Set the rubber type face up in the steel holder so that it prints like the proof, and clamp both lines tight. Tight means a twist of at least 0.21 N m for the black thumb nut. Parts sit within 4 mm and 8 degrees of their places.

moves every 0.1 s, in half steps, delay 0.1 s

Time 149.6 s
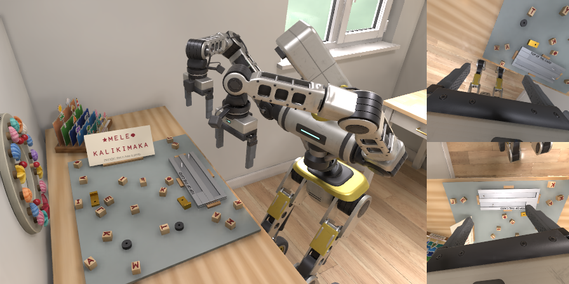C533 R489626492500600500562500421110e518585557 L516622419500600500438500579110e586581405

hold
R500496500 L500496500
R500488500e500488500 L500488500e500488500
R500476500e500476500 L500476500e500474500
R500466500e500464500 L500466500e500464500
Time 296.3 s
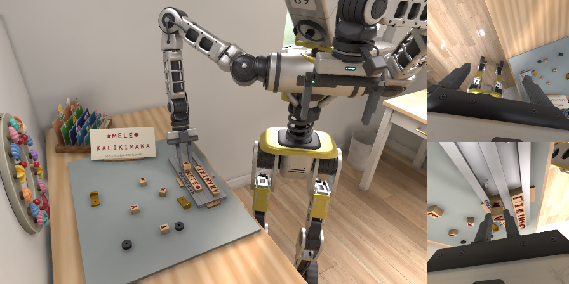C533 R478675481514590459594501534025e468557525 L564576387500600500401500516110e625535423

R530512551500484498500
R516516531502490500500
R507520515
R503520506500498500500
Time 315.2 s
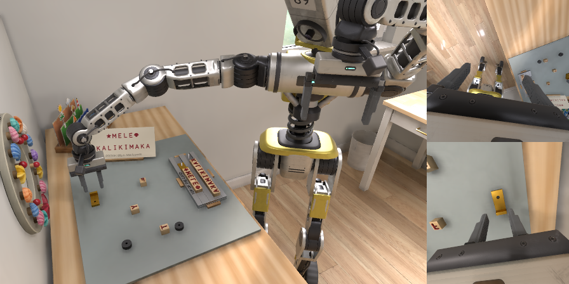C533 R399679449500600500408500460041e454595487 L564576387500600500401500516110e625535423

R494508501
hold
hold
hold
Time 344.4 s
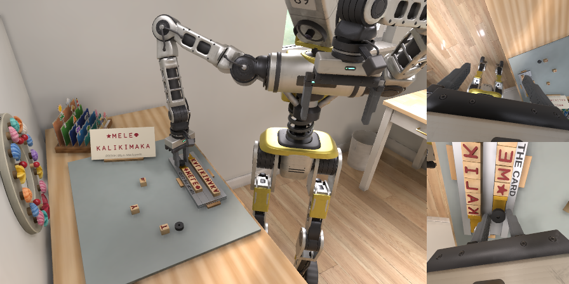C533 R471683491500600500437500422034e463561518 L564576387500600500401500516110e625535423

R498500500500392500500
R500500498500392500500
R500500498500392500500
R500500500500392500500
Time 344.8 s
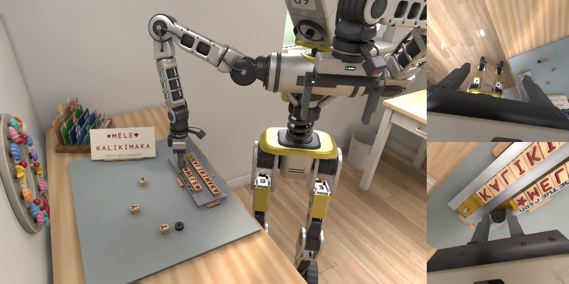C533 R471683491500600500514500401034e461559509 L564576387500600500401500516110e625535423

R500500500500392502500
R500500500500392500500e498498488
R500500500500392500500e500498500
R498500500500394500500e500500500
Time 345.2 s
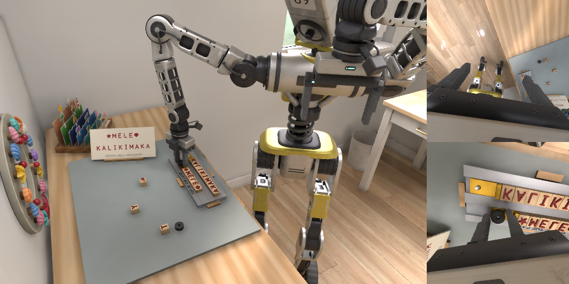C533 R471683491500600500582500442034e460558504 L564576387500600500401500516110e625535423

R500500502500404502500e500500498
R500498500500422502500
R500500500500454500500
hold
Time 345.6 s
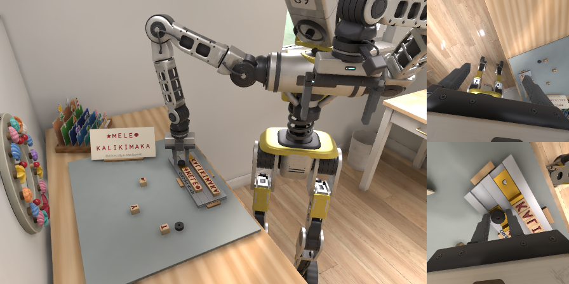C533 R471683491500600500600500509034e460557503 L564576387500600500401500516110e625535423

R500500500500498500500
R500500500500500500466
hold
R500500500
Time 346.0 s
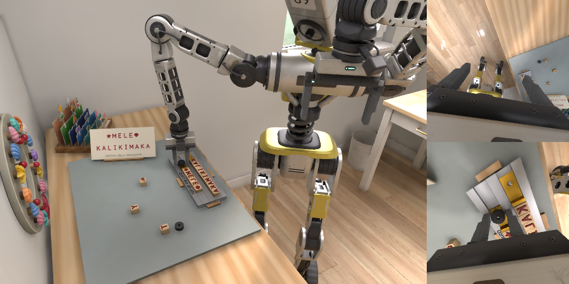C533 R471683491500600500599500517034e460557502 L564576387500600500401500516110e625535423

hold
R500500500500504500500
R500500500500516500500
R500500500500536500500
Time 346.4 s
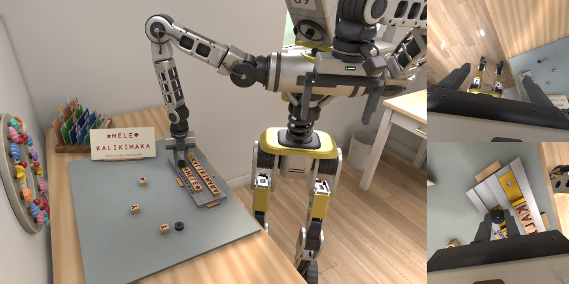C533 R471683491500600500599500514026e460557502 L564576387500600500401500516110e625535423

R500500500500566500500
R500500500500590500500
R498500500500602500500e506508542
R498500500500604500500
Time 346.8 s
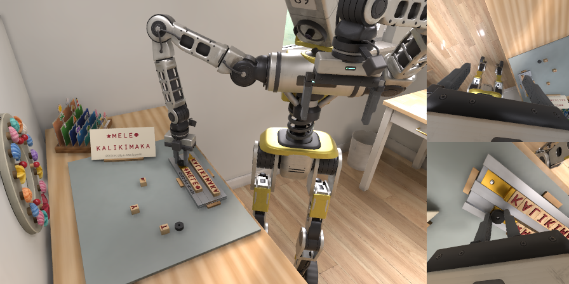C533 R471683491500600500592500461026e461558506 L564576387500600500401500516110e625535423

R498500500500604500500
R498500500500606500500
R498500500498606500500
R496500501498604500500
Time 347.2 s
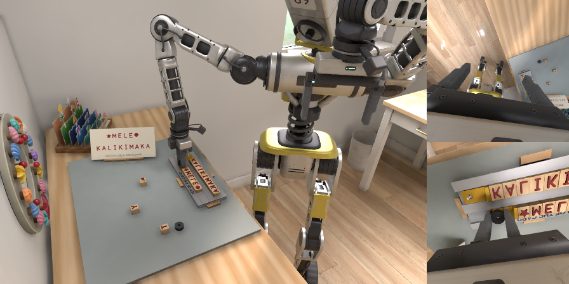C533 R471683491500600500537500407026e462560515 L564576387500600500401500516110e625535423

R496500501498604500500
R496500503500604500500
R496500503500604500500
R496500503500606500500
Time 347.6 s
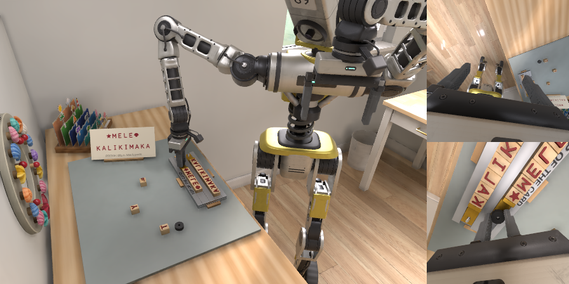C533 R471683491500600500462500408026e464563522 L564576387500600500401500516110e625535423

R496500503500606500500e513518538
R496500503500606500500
R499500504500604500500
R499500504500604502500
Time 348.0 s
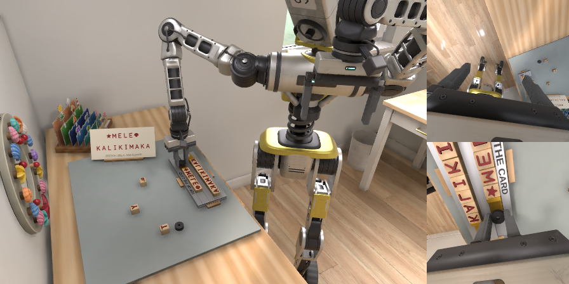C533 R471683491501600500407500463026e466567529 L564576387500600500401500516110e625535423

R499500504500606502500e517520533
R499500504500606500500
R501500504500604500500e521526537
R501500504502604500500
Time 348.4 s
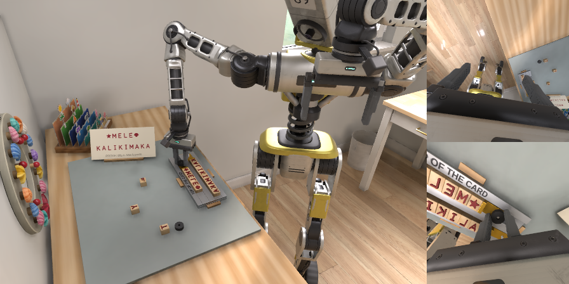C533 R471683491500600499408500539026e470571536 L564576387500600500401500516110e625535423

R501500504502606500500
R501500504500606500500e522530530
R503500504500604500500
R503500504500604498500
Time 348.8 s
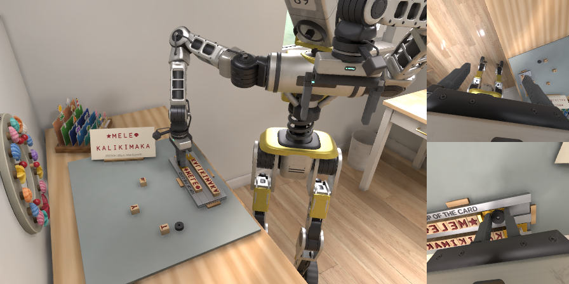C533 R471683491499600500463500593026e474577543 L564576387500600500401500516110e625535423

R502500502500606498500
R502500502500606498500e513518514
R502500502500604498500e502502502
R502500502500604498500e497494496
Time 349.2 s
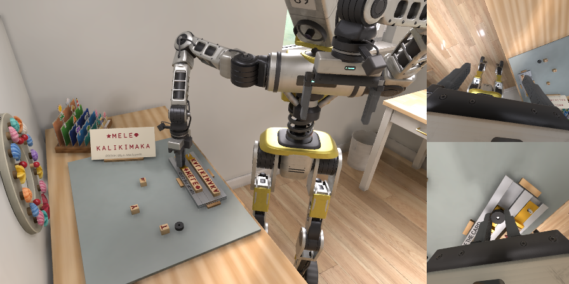C533 R471683491500600500539500592026e478583547 L564576387500600500401500516110e625535423

R502500502500606500500e502502502
R502500500500602500500
R502500500500584500500
R502500500500560500500
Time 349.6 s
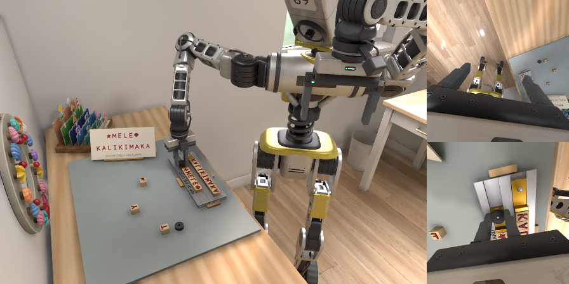C533 R471683491500600500592500540026e479584548 L564576387500600500401500516110e625535423

R502500500500532500500
hold
hold
R500500500500498498510
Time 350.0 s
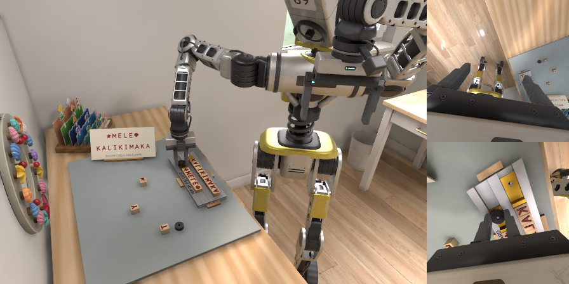C533 R471683491499600500598501520026e480587550 L564576387500600500401500516110e625535423

R502500500500498498508
R500500500
hold
R498500500500494500500
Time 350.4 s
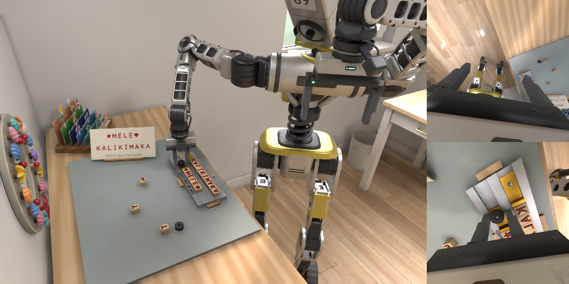C533 R471683491500600500598500521034e480587549 L564576387500600500401500516110e625535423

R498500500500468500500
R498500500500436502500
R500500500500410502500e480472479
R500500500500396500500
